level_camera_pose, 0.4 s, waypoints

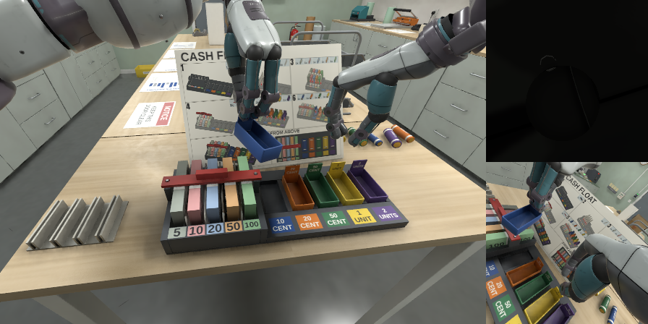R 205 217 364, 0 100 0, -61 0 80, 14, tips 21 41 153, 29 75 155, 6 75 154. L 5 164 362, -8 99 -9, -49 4 87, 0, tips 22 -49 152, 29 -67 154, 6 -66 155. Base. Head -7 39. Camera 369, 0 62 78, 100 0 0
R551554341500600500439500580014t500500500i500500500m500500500 L501541340492599491451504587000t500500500i500500500m500500500 B500500500 E500500

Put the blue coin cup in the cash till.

Rt500500499 L514559340488599493483505598000t501485494i500511495m501506497
